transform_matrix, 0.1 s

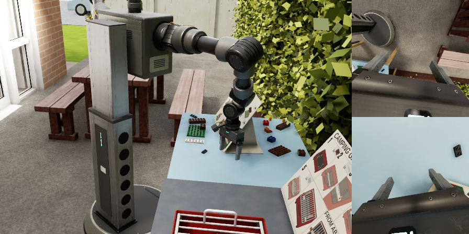R 140 -543 66, 1 0 -100, 20 98 0, 93. L 370 401 396, 0 0 -100, 82 57 0, 110. Base. Camera -972 -1289 804, 66 64 -40, 71 -71 3
right matrix: -0.980 0.198 0.005 0.140 0.198 0.980 0.002 -0.543 -0.005 0.003 -1.000 0.066; gripper: 0.093
left matrix: -0.575 0.819 -0.001 0.370 0.819 0.574 -0.002 0.401 -0.001 -0.002 -1.000 0.396; gripper: 0.110
base: 0.000 0.000 0.000

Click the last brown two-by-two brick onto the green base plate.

right matrix: -0.943 0.333 0.006 0.167 0.333 0.943 0.001 -0.596 -0.005 0.003 -1.000 0.066; gripper: 0.098
left matrix: -0.575 0.818 -0.002 0.370 0.819 0.575 -0.001 0.400 0.000 -0.002 -1.000 0.396
